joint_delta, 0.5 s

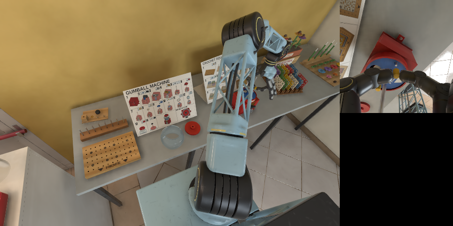R joints 33 61 -40 72 37 68 74, 519 -637 156, -8 12 -99, -87 -50 1, 9, tips 0 -17 158, 30 116 165, 0 15 160, -30 109 168. Torso joints 627. Base. Camera 9 174 921, 56 -23 -80, -38 -93 0

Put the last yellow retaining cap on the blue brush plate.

R496509495506511488493491t500501500i500501499m500498499r500501500 B500500500
